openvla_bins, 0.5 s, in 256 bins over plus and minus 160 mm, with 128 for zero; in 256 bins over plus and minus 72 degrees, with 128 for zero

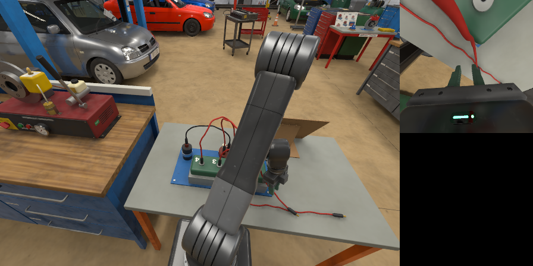R 322 247 752, 16 84 53, 76 -44 47, 25. Base. Camera 802, 0 -75 -67

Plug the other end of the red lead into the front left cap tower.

172 148 140 106 131 105 59 128 128 128
